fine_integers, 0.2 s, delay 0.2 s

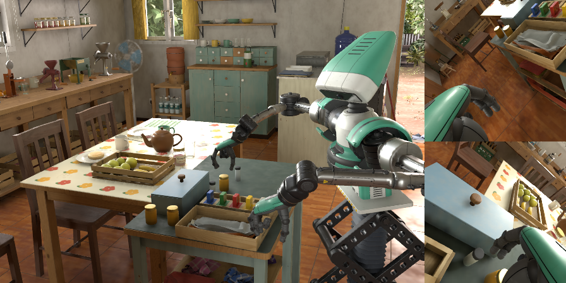R 500 -275 945, 0 -1 -100, 88 -48 1, 52, tips 15 13 124, 24 80 125, 6 81 125, -10 40 66, -22 39 59. L 412 417 1002, 0 -1 -100, -78 63 0, 57, tips 15 -11 124, 24 -83 125, 6 -83 125, -10 -40 66, -22 -39 59. Base. Camera 590 1484 1594, -2 -96 -29, -100 3 -2
49956,-27507,94460,26967,15929,2,5212,1495,1335,12398,2370,8033,12523,641,8061,12523,-976,3991,6572,-2174,3948,5900,41203,41670,100226,13567,-28247,81,5675,1464,-1102,12435,2381,-8262,12530,641,-8292,12535,-983,-4001,6615,-2158,-3874,5921,0,0,0

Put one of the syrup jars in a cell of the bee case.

49582,-32969,94110,27131,15685,52,6088,1493,871,12398,2372,8402,12526,642,8522,12522,-977,3992,6576,-2158,3949,5911,41241,41678,100284,13568,-28253,82,5705,1475,-1155,12434,2378,-8281,12531,637,-8310,12539,-989,-4009,6565,-2105,-3878,5846,4,-7,6
